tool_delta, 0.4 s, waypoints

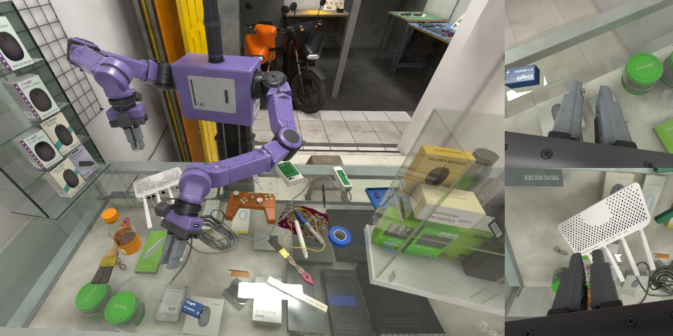R -370 436 598, 4 99 -17, 98 0 19, 11. L -210 555 271, -30 65 -70, -81 21 54, 18. Base. Camera 1608, 0 67 74, 100 1 0

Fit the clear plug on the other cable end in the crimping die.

R500500500500500500489 L483492518487499480500 B500500500
